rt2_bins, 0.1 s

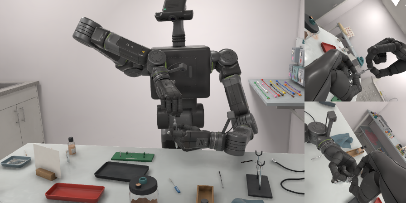R 440 -44 206, 6 2 -100, 91 40 6, 0, tips 18 37 106, 19 53 108, 7 44 71, -10 40 63, -21 39 57. L 433 -49 173, -67 -72 18, -73 68 0, 0, tips 18 -35 106, 19 -54 108, 7 -45 63, -10 -43 56, -22 -42 51. Base. Camera 1378 -68 502, -97 -5 -24, -4 100 -4

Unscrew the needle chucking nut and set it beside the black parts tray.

0 128 128 128 127 128 154 255 128 128 128 128 128 128 128 128 128 128 128 128 128 128 127 128 128 128 128 128 128 255 128 128 128 128 128 128 128 128 128 128 128 128 128 128 128 128 128 128
